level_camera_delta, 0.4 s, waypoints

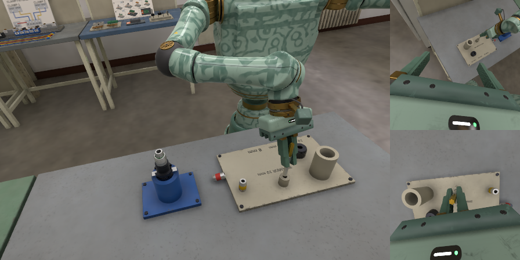R 190 412 371, 12 93 -35, -95 0 -32, 9. L 516 140 558, -33 73 -60, -89 -2 46, 110. Base. Camera 1363, -6 62 78, 100 9 0

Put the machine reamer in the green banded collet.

R391406496500525499491 L500500500 B500500500
